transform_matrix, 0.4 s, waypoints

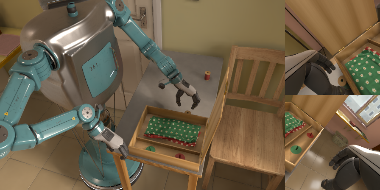R 361 -251 143, 0 0 -100, 100 0 0, 40, tips 15 19 125, 21 74 125, 4 75 126. L 490 138 101, 3 -11 -99, -98 -22 0, 49, tips 15 -15 125, 21 -79 126, 4 -79 125. Base. Camera 773 -624 993, -40 58 -71, 86 51 -7
right matrix: 0.001 1.000 0.000 0.361 1.000 -0.001 0.004 -0.251 0.004 0.000 -1.000 0.143; gripper: 0.040; thumb: 0.015 0.019 0.125; index: 0.021 0.074 0.125; middle: 0.004 0.075 0.126
left matrix: 0.218 -0.976 0.026 0.490 -0.969 -0.219 -0.112 0.138 0.115 -0.001 -0.993 0.101; gripper: 0.049; thumb: 0.015 -0.015 0.125; index: 0.021 -0.079 0.126; middle: 0.004 -0.079 0.125
base: 0.000 0.000 0.000

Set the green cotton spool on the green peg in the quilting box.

right matrix: 0.001 1.000 0.000 0.362 1.000 -0.001 0.004 -0.251 0.004 0.000 -1.000 0.143; middle: 0.004 0.075 0.125
left matrix: 0.235 -0.972 0.032 0.492 -0.964 -0.237 -0.118 0.148 0.122 -0.003 -0.993 0.100; gripper: 0.050; thumb: 0.016 -0.015 0.125; index: 0.021 -0.078 0.126
